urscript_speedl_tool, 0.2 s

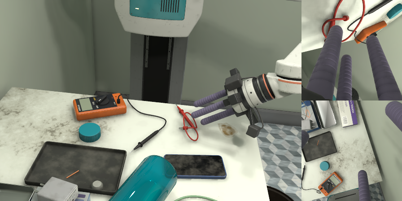R -356 169 656, -16 81 -56, -91 -35 -24, 116. L 149 521 709, -78 59 18, -48 -41 -78, 40. Camera 579, 3 57 82, 100 -5 0

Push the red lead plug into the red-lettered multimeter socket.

speedl(in_tool([0.001, 0.001, 0.002, 0.00, 0.00, 0.00]), a=5) # right
rq_move(0) # right
speedl(in_tool([0.027, 0.015, 0.113, 0.08, 0.12, -0.02]), a=5) # left
rq_move(216) # left
